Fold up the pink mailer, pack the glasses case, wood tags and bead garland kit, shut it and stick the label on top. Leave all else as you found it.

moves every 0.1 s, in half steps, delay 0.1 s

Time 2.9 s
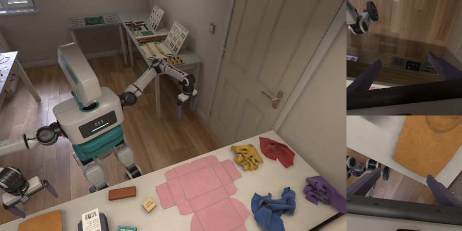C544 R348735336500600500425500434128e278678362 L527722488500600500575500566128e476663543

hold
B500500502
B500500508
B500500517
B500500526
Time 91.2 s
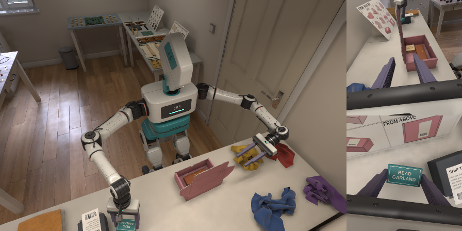C544 R454744320500598479400501505088e406680392 L596717389418542461457500590051e628694487

R598488591501484501500
R601492594501484499500
R601492594501484499500
R600492592503484500500
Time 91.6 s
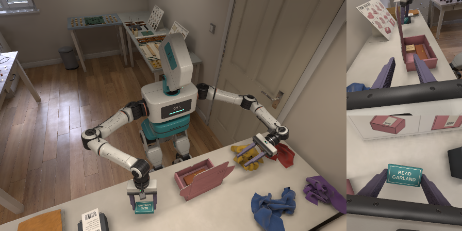C544 R474739339501598478400500494088e408677391 L596717389418542461457500590051e628694487

R605492587503484500500e557478477
R612494579501484499500e573476476
R619492566501482499500e589478477
R623492554501482499500e601480481
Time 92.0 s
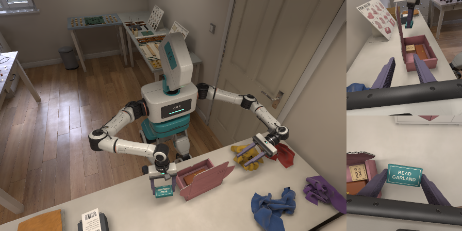C544 R497737358503598479402500482088e421672386 L596717389418542461457500590051e628694487

R627490544501484499500e610484486
R628490545500484497500
R628492545499482499500
R627492544499482499500
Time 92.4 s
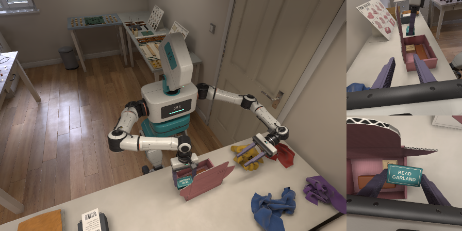C544 R524735369506598481405500470088e445669383 L596717389418542461457500590051e628694487

R626500542499484499500
R616514538500486497500
R576550525500490497500
R533584509
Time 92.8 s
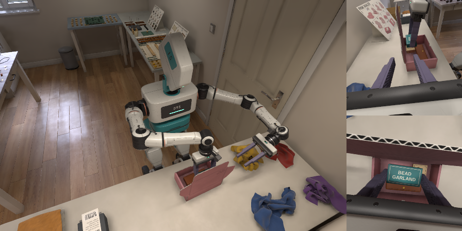C544 R553737379508598482409500458088e473672388 L596717390418542461457500590051e628694487

R507598498
R500592497
R499572499
R499552499500500500510
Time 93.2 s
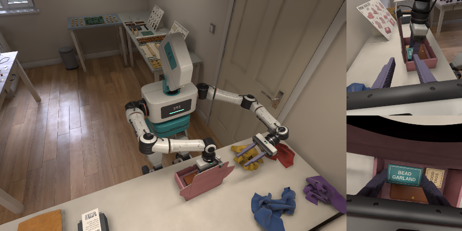C544 R555757380509598482410500457088e475681387 L596717389418542461457500590051e628694487

R499528499500500500508
hold
hold
hold
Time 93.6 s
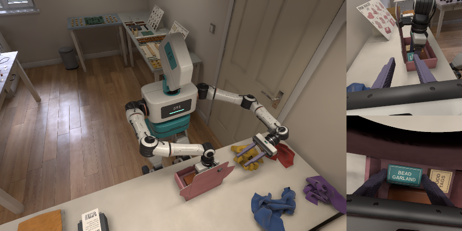C544 R555762379509598482410500457098e475683387 L596717389418542461457500590051e628694487

hold
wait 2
R496458507
R491416519500500500497e484448502
R473400537503506494500e462438497
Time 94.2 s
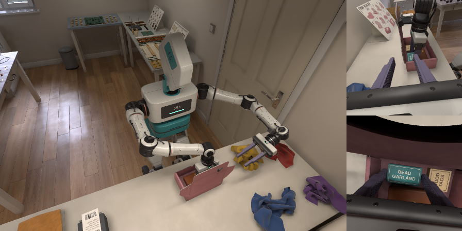C544 R555759380509598482410501457096e474681387 L596717389418542461457500590051e628694487

R453408546510516487500
R438434521519536474500
R433462489530552462479
R431478468539558457500
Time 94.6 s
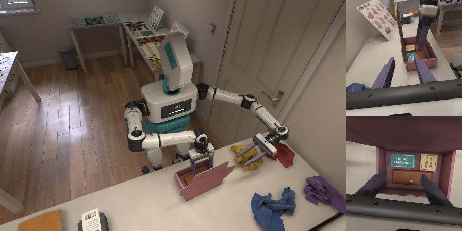C544 R544738386522597487405518476083e451673383 L596717390418542461457500590051e628694487

R433480463543556458488
R433480463547554462500
R433480463550554465490 L496502499500500500496
R431478462554552466500 L473510485
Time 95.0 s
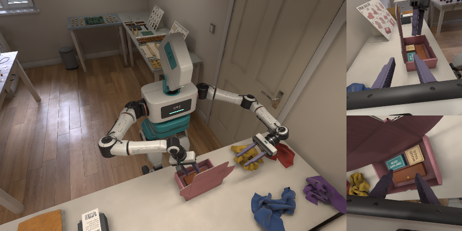C544 R531734380546589501413544520061e426681383 L596717389418542461457500590051e628694487

R433476463557548469489 L448518470500500500491
R431476462562544470500 L430524461
R431476462564540473490 L423526459500500500482
R431474462567536476500 L417526460
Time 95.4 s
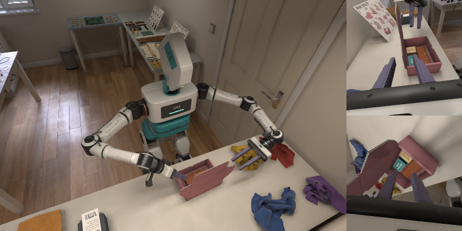C544 R516729371568571515441543568040e402690393 L586720384418542461457500590042e627696484

R437474456569530477494e468512525 L420526460500498500493
R460476434559518482500 L426522462
R489480413545506488500 L436520469500500500474
R519488416527498495500 L461514480
